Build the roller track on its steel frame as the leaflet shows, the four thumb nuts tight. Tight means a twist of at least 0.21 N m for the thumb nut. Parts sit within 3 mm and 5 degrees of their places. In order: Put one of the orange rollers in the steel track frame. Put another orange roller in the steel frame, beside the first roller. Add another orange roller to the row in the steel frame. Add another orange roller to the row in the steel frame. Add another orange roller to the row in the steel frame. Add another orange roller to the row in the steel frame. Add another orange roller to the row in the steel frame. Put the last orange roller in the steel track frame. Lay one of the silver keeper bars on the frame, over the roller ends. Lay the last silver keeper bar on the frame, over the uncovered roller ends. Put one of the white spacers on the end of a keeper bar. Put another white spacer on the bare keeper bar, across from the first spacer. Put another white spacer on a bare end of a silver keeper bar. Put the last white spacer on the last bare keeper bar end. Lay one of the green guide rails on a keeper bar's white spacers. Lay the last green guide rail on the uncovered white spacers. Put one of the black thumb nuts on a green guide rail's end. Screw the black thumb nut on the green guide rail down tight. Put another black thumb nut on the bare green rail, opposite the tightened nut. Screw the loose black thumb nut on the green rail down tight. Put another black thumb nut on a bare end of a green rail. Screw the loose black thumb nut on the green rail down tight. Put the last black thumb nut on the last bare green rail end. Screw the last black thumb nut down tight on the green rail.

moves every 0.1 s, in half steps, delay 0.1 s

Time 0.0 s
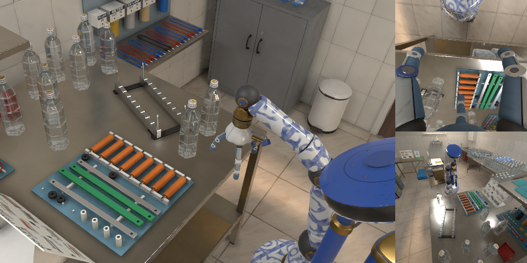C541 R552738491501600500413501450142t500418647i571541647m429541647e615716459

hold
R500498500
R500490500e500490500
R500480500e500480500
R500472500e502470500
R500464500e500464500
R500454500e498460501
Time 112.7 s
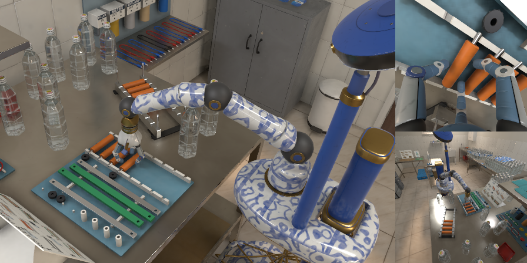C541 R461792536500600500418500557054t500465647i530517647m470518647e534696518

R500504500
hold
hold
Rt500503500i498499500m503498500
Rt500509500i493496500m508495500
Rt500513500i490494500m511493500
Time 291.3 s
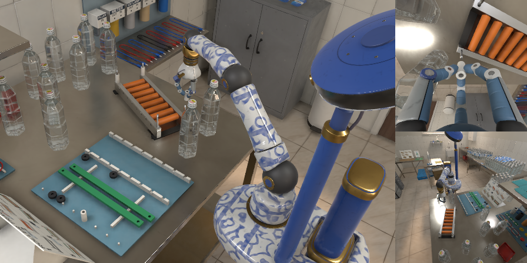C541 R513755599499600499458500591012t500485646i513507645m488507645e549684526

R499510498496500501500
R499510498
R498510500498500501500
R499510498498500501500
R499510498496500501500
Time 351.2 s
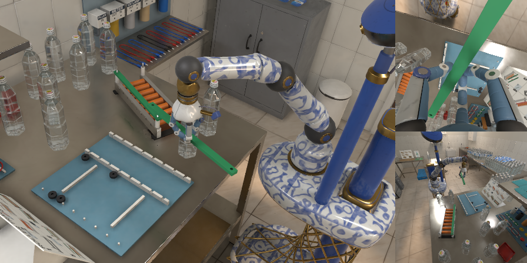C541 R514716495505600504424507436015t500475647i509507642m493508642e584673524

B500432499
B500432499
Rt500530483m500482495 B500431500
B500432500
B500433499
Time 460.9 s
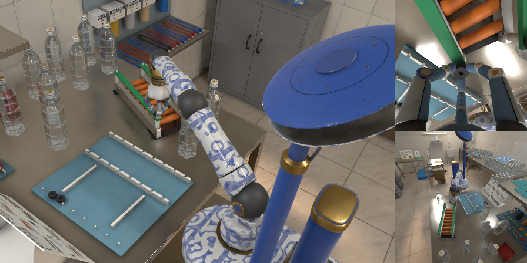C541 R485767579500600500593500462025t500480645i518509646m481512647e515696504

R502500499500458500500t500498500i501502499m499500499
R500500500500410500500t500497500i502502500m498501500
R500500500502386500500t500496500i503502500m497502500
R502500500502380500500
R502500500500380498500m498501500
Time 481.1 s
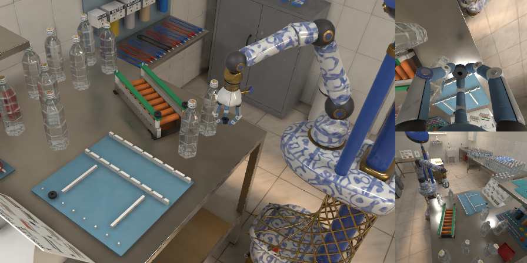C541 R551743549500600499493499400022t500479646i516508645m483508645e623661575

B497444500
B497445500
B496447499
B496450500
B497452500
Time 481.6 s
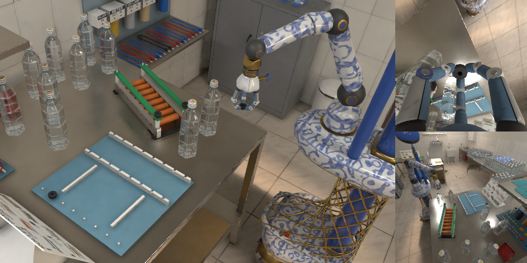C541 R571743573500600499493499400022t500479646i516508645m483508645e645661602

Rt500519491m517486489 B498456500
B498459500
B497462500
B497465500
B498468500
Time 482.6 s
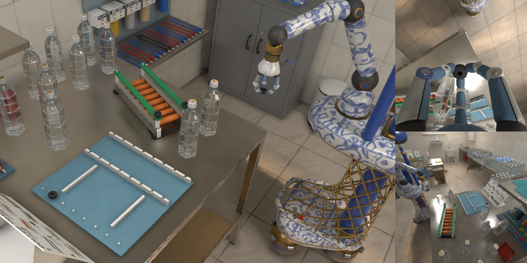C541 R592743600500600499493499400022t500479646i516508645m483508645e666661628

B499490500
B499494500
hold
B502500500
Rt501519490i483487489m516485489 B506501500
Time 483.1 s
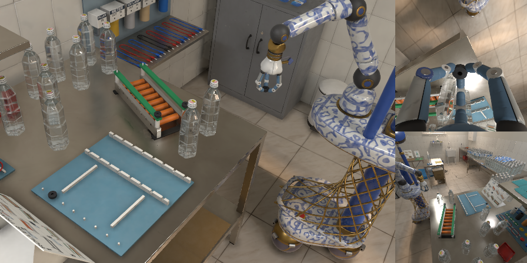C541 R595743603500600499493499400022t500479646i516508645m483508645e669661631

B510501500
B514501499
B518501499
Rt501521489i481487488m518485488 B522501500
B526502500
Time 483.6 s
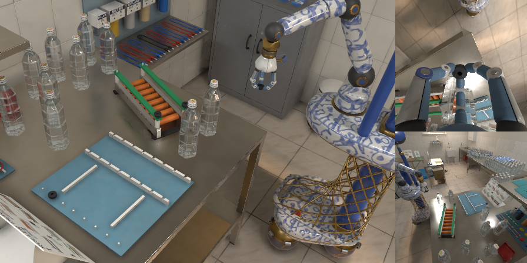C541 R589743607500600499493499400022t500479646i516508645m483508645e664661635

B529502500
B532502499
B535502499
B538503499
B540503499
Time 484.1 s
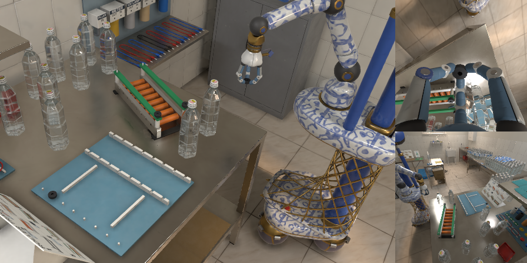C541 R574743616500600499493499400022t500479646i516508645m483508645e650661643

B543503500
B544502500
B547503499
B548503499
B549503499
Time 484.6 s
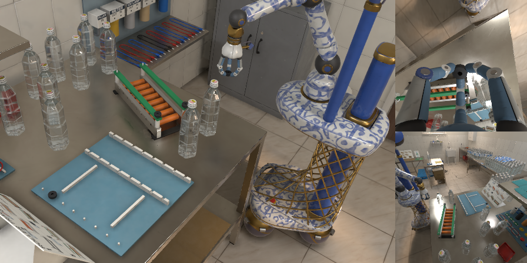C541 R552743630500600499493499400022t500479646i516508645m483508645e626661658

B548503499
B549503499
B550503499
Ri482486488 B548503499
B547503499
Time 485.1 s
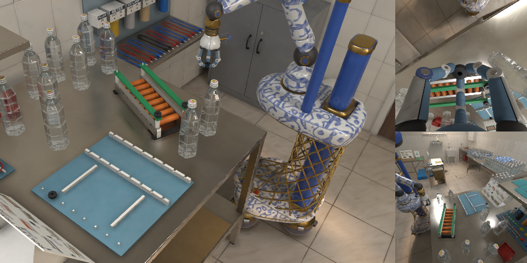C541 R532743643500600499492499400022t500479646i516508645m483508645e608661670

B547503499
B546503499
B543503500
B540503500
B539502499
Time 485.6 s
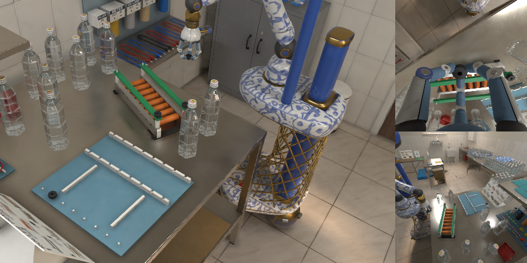C541 R511743656500600499492499400022t500479646i516508645m483508645e588661683

B536502499
B533502500
B530502500
B527502499
B523502499
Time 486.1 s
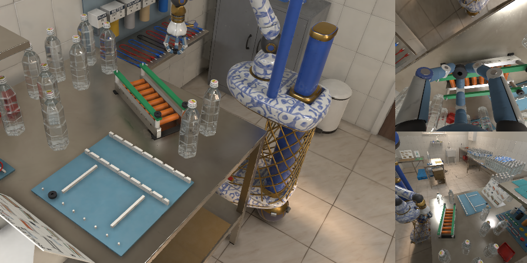C541 R496743666500600499492499400022t500479646i516508645m483508645e572661693

B519501500
B515501500
B511501500
Rt501522488i482485488m518486489 B507500500
hold
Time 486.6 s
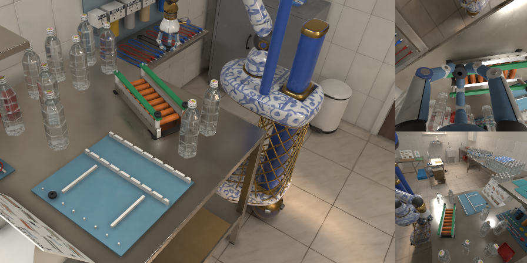C541 R489743671500600499492499400022t500479646i516508645m483508645e564661698

hold
hold
hold
hold
hold
hold
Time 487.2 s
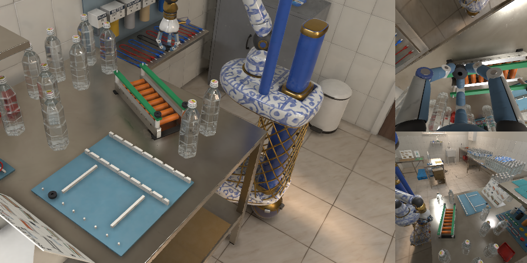C541 R489743671500600499492499400022t500479646i516508645m483508646e563661699

R479504503500490500500
R453510505500478500500
R424522507500454500500
R405530509502434500500
R399540509501424502500
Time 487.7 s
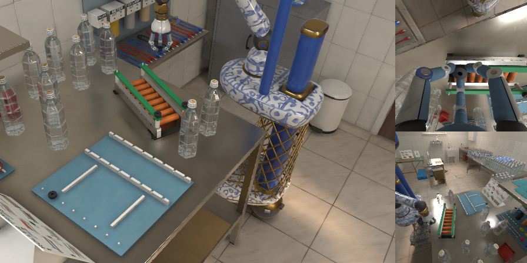C541 R477747673501600499516499401022t500480646i516508645m483508646e554667700

R403548506501426502500
R433550506500444502500
R462542503499468504500
R485522502501486504500
hold
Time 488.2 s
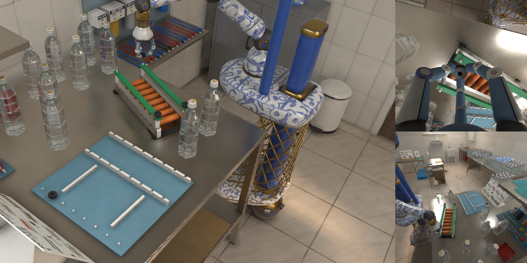C541 R459758675501600500561499421022t500480646i516508645m483508646e535686701

hold
hold
hold
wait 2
R502502500
R502506500
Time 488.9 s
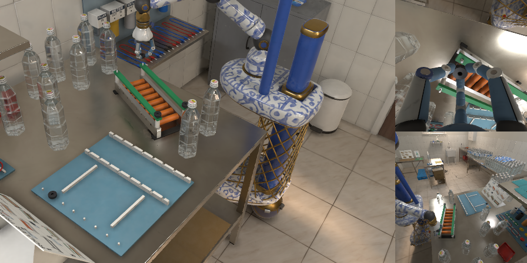C541 R459758674500600500561500421022t500480646i516508645m483508646e535686701

R504510501
R503510503
R501510502
R502510500
R504512501
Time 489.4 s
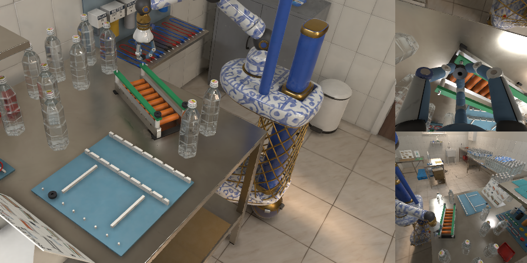C541 R459761675500600500561500421022t500480646i516508645m483508646e535685701

R503510503
R501510502
R502510500
R502510499
R501510496
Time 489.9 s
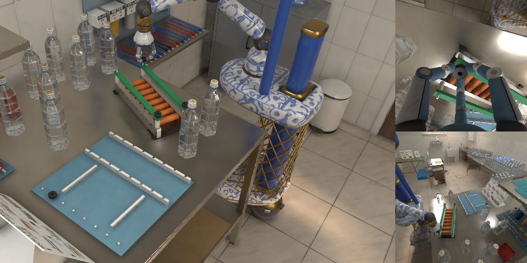C541 R460764675500600500561500421022t500480646i516508645m483508646e535686702

R499510496
R499510496m518485488
R500510498
R500510502
R501510502
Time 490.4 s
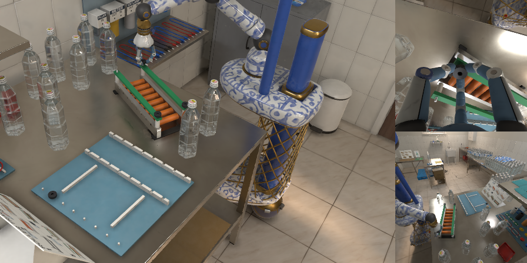C541 R460767674500600500561500421022t500479646i516508645m483508646e535686702

R501510502
R500512500t501522488m519484487
R500500500500500500500t501522488i481485488
Rt501522488
Rt501522488
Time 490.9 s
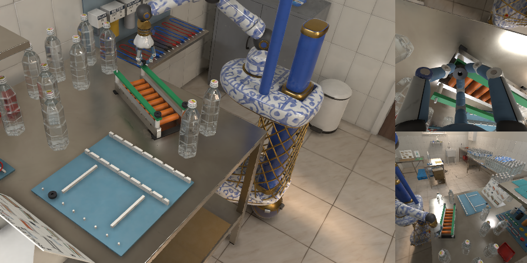C541 R460767674499600500561501421022t500480646i516508645m483508645e535686702

hold
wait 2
R500500502498546500500t501523488i480485487m520484487
R500500502498592500500
R500500502500610500500
R500500502500610500500
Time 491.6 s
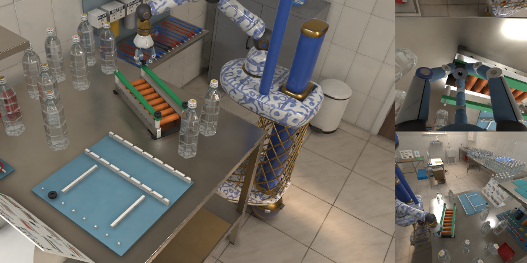C541 R460767674500600500533500406022t500480646i516508645m483509646e535686700

R500502502498612500500
R499502504498612500500
R500500502498610500500
R501500502498612500500
R501500502498612500500t501521488i481485487m518483487
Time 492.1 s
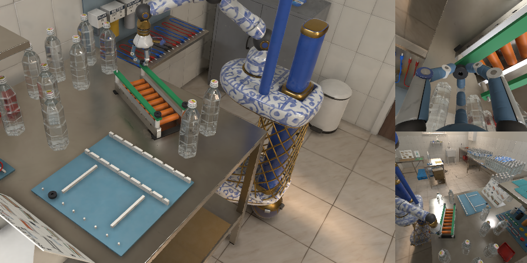C541 R459767674499600500437499423022t500480646i516508645m483509646e536684695

R501500502500610498500
R501500502500610498500
R501500502500612500500
R502500500500612500500t501522488i480484486m519482486
R504500501498610500500
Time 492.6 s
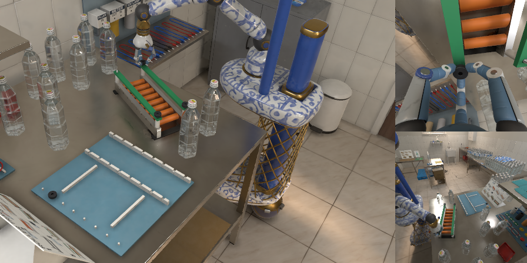C541 R459768675500600500401500515022t500480645i516508646m483509646e537683689

R502500500498610500500
R502500499500608500500
R502500499500610500500
R502500499498612500500
R502500499498610500500t501522488i479485486
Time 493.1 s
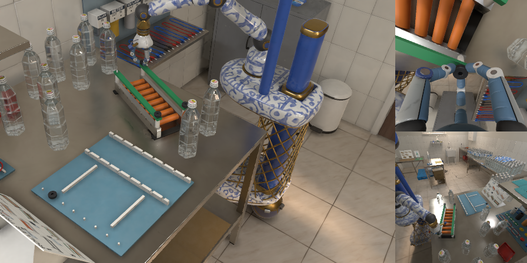C541 R459768675500600500462500592022t500480645i516508646m484509645e538683683

R503498497500610500500
R501498496500610500500
R501500496498602500500
R501498496498564500500
R501498496500524500500
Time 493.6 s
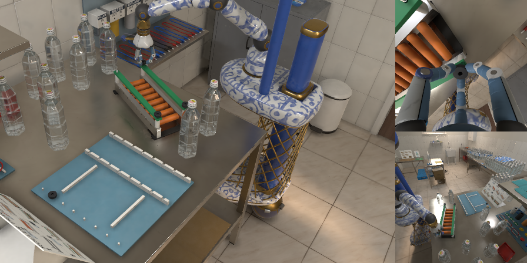C541 R460768675500600500562500578022t500480645i516508646m484509645e538684677

hold
hold
R499498496500504500500t501517492i483488490m515488491
R499496496500510500500t500506497i494496497m505495497
R499496498498512501500t500499500i501500500m499500500
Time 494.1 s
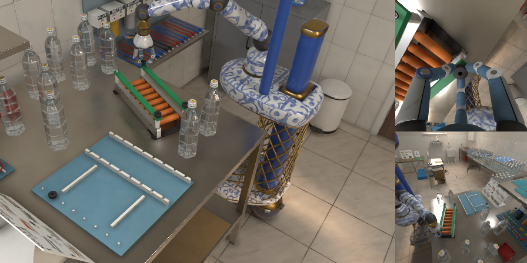C541 R460768675501600501567499574022t500480645i516509646m484509645e538684676

R500498498498512501500t500499500i501500500m499500500
R500496498500512500500t500498500i501500500m498499500
R499498498500504500500t500498500i501501500m498500500
R500498500500462500500t500494500i505504500m494502500
R500498500500416500500t500494501i507505500m492503500
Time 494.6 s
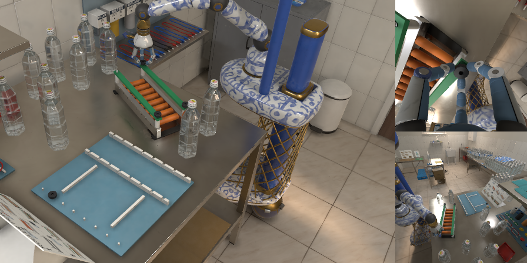C541 R459767675500600500572500570029t500477646i520511647m481512646e539684677

R500500500502394500500t500495501m494503500
R500500502502390500500i503502500
R502500500500388500500
R500498502500388500500t500499500
R500498502500390500500
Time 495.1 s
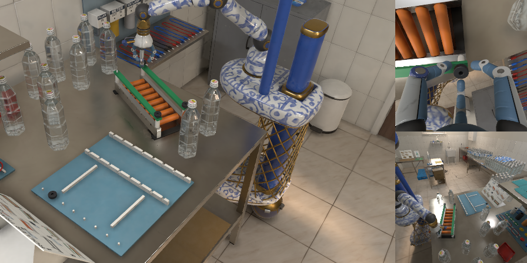C541 R460767675500600500492500600043t500471647i526515647m474515646e538683681

R500500500500392500500
R500500500500392500500
R500500500502390500500
R501500502502390500500
R502498500500390500500
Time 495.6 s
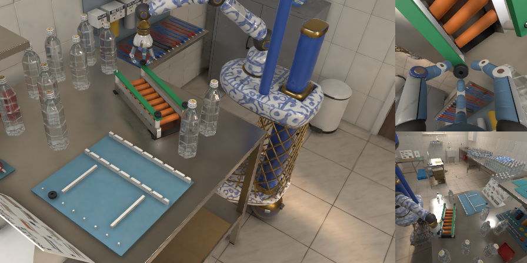C541 R459767675500600501411500545044t500470647i526515646m474515646e537683687

R500498500500390500500
R500500500500390500500
R500502500500390500500
R502500500500390500500
R502500500502392500500
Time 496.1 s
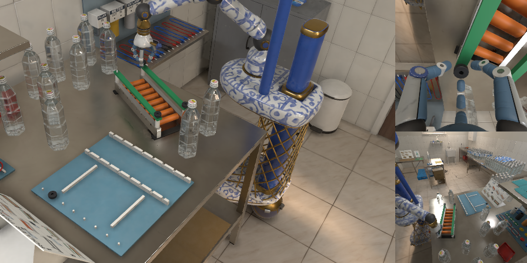C541 R459767675499600500416499446044t500470647i526515646m474515646e537683693

R500500500502390500500
R500500500500390498500
R500500502500390498500
R500500500500390500500
R500500500500396502500
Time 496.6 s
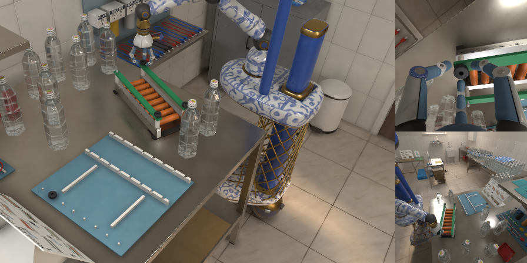C541 R459767675500600500501500400044t500470647i526515646m474515646e535685698

R502500500500434500500
R502500500500476500500
hold
hold
hold
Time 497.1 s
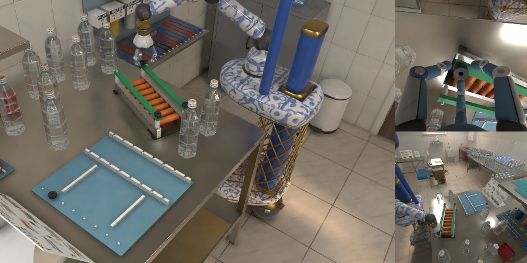C541 R460767675500600499549499413044t500470647i526515646m474515646e535686701

hold
R500498500502494500500t500505500i496498500m504498500
R500496500502488500500m509495500
R500498500500486500500t500505500i496498500
R500502500498496500500t500505500i496498500m504498500
R500502500500538500500t500505500i496498500m500501500
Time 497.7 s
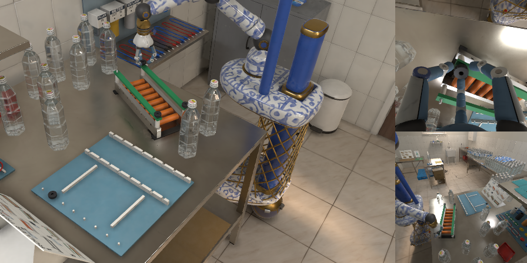C541 R460767675500600500555500416033t500475647i522513646m480511646e535686701

R500502500500582500500t500501500i498499500m501500500
R500500500500604500500t500504498i494496497m508495497
R500498500500610500500t500510495i487492493m515491492
R500498500500610500500t500515493i481489490m520488489
R501498502498610500500i482491491
